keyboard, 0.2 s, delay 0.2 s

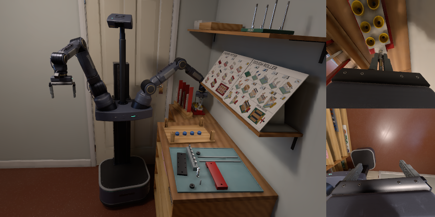R -580 422 1174, 0 100 0, -96 0 -29, 110. L 406 660 1844, 0 100 1, 96 0 -27, 14. Base. Camera 772, 2 37 93, 100 -7 0

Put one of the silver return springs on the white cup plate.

L> f3 x5
